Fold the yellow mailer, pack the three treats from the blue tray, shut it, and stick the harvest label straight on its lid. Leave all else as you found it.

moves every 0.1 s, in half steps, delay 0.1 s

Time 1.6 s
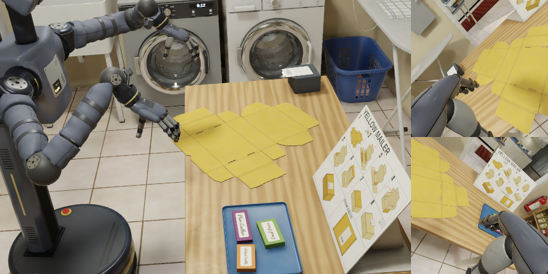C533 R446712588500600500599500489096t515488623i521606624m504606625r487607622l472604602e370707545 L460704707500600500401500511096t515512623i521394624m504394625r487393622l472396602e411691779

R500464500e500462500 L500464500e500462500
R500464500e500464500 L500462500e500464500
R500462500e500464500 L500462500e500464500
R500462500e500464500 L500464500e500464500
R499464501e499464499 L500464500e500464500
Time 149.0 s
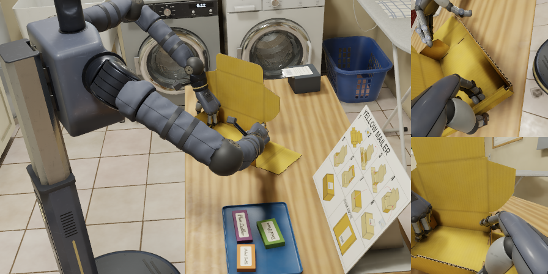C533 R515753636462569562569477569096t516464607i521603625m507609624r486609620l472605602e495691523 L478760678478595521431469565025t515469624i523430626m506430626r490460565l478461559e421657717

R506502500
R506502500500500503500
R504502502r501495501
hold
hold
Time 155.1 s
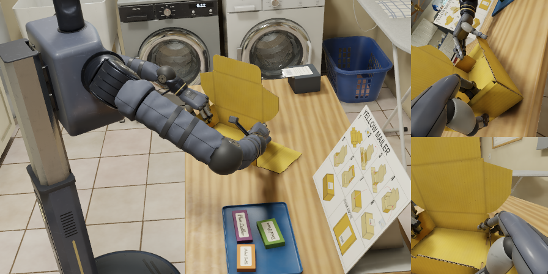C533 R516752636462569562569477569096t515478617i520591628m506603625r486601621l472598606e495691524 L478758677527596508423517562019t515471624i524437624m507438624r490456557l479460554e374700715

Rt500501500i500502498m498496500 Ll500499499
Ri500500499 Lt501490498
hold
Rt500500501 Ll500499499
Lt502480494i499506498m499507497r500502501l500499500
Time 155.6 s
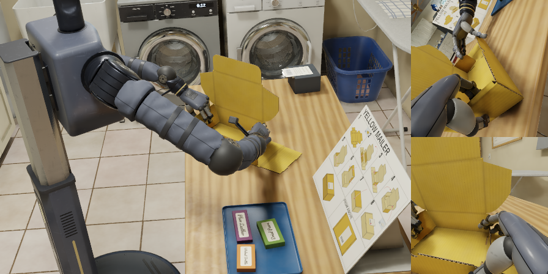C533 R516752636462569562569477568096t515477616i521595626m507601625r486600621l472597606e495691523 L478759677527596508423516562020t515472624i524437624m507438624r490456556l478459552e375701715

L486538502t503468487i498512496m499513494
L484536503t504463484i498513495m499514493r500501500
Rt500501500 L483536505i499511496m499512494
Rt500502500i500506499m497503500r502508501l499508496 L483534505t504464484i499507498l500500499
Rt500503501i500499500m497499500r501498501l500501500 L484532503495496507500m500507497r500501499
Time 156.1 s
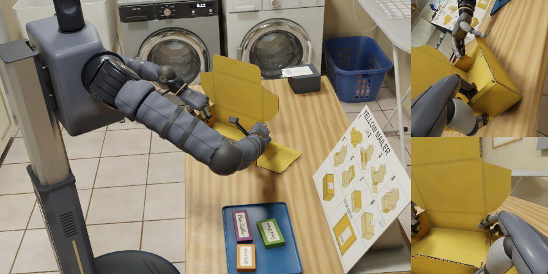C533 R516752636462569562569476568096t516477617i521596626m507601625r486600621l473597606e495691523 L478758677526596509424515563008t515469624i522447621m506447621r489455558l478458552e375700715

Rt499501500i500505499m497503500r501505500l500506496 L486532505i499503499
Rt500501501i500503500l500504498 L487530503
Rt500501501i500503500m498502501
Rt500502501
Rt500503501i500497501m498498500
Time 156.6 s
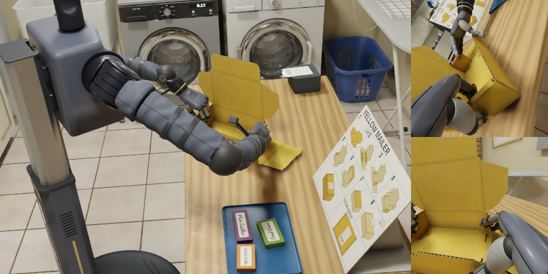C533 R516752636462569562569477568096t515480618i521602626m506604625r486608621l472605602e495691523 L477759677525596510423513562005t515468623i521448621m506448621r489455558l478458551e374700716

Rt500504501
Rt500504502i500497501
Rt500504501m498499500
Rt500504502i500491501m498495501r501488501l500492505
Rt500504502i500494501r501492501l500495503 L489532502
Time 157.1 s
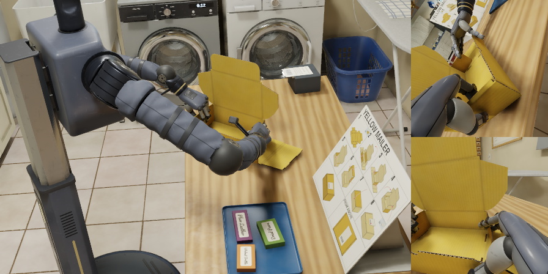C533 R516752636462569562569477568096t515485620i521597627m506602625r487608621l472605602e495691523 L477759678525596510423513562005t515468623i521448621m506448621r489455558l478458551e374700715

Rt500503501i500494500r501489501l500494503 L489538502
Rt500502501 L490542501
Rt500502500i500504500m498502500r501504501l500506497 L492544499
Rt500504501i500505500 L492546499
Rt500505501i500502500m498502500 L493546498
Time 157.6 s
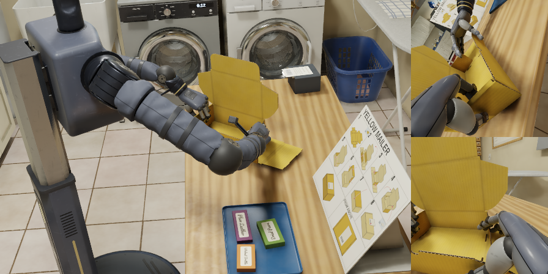C533 R515752636462569562569477569091t515491622i521593628m506599626r487604622l472602604e495691523 L477759678525596511423513562005t515468623i521448621m506448621r489455558l478458551e374701715

Rt500486496i500510497m498502499r501498500l500499500
Rt500494500i500514496m497508499r501500500l500501500
Rm497509498
Rm496510499l500501500 L504504504500500500500
Rm496508498r501499500
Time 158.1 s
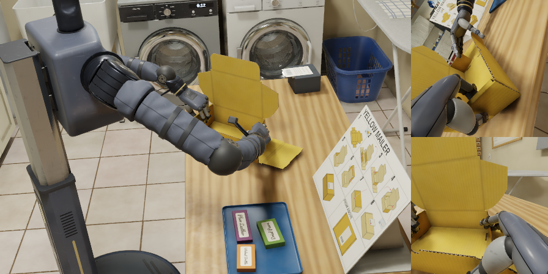C533 R515752636462569562569477568096t515485622i521603625m506603626r487608621l472605602e495691523 L477759678525596511423513562005t515468623i521448621m506448621r489455558l478458551e374701715

R504502504500500500500m496507498r502497500 Lt504465484i499510496m499512495
Rr502495501 Lt504466484i499511496
Rm497504499r503494502 Lm497513494
R500500500r503493502l500501500 L499508499r500501499
Rm497502500 L495524497491498502500m497513493
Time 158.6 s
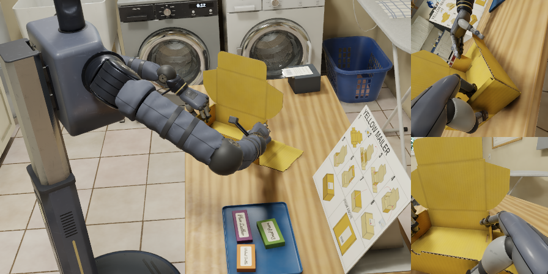C533 R516753636462569562569477568096t515487623i521605625m504609624r486611620l472604602e495691523 L477759678525596512423513562004t516465623i522447623m506446623r489455557l478458551e374701715

Rr504492502 L489546494489496502500
Rr504492502 L488552495491498505500t505464482i499509496m502511494
Rm497501500r504491503 L488552495
hold
Rm497500500r504491503
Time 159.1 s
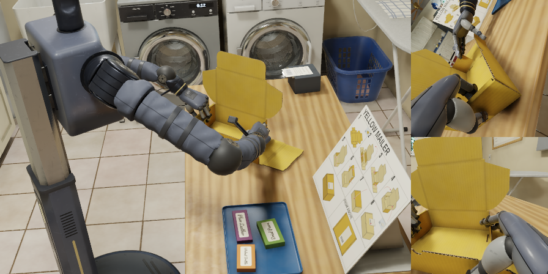C533 R516752636462569562569476568096t515487623i521605625m504608625r487610621l472603603e495691523 L478759678526596509423516561004t515466624i523448622m506447623r489455557l478458551e374701715

Rr504491502
Rr504491502 L486552493493498507500t504469487i498505498m499508496
Lt503476491i499502499m500505497
Rm496502499 Lt502481494i500499500m500503499
Lt502484495i500498500m500501499
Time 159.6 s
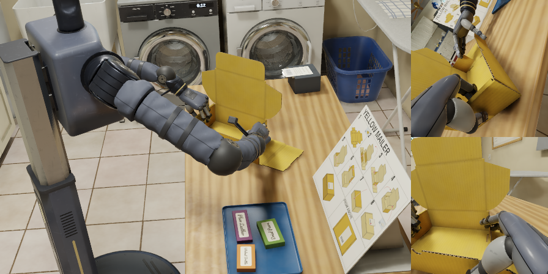C533 R516752636462569562569476568096t515487623i521605625m505606626r487607621l472603603e495691523 L477759678527596509422516561005t514467624i522447623m506447623r489455557l478458551e374702715

Lt502486496i500498501m500501500
Lt502488497i500498501m500500499
Rm496504498 L486550496t502489497i501498501m500499500
Rr504493502 Lt502489497
Lt502490498i500498501
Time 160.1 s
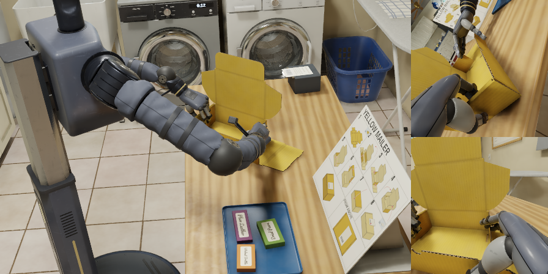C533 R516752636462569562569476568096t515487623i521605625m504605625r487607622l472604603e495691523 L478759678526596508422516561008t514468624i523444624m506446623r489455557l478458551e374702715

Rm496505499
Rr505493501 Lt502490498m500499501r500502499
Rm495505499
Ll501500501
Rm495505499 L485546498494500508500t502489497m500501500
L490530498491500514500t502488497i500501500
R503504503m495506499 L496514501487498519500
R499504499499502501500 L497508503487500519500t503488497e521486508
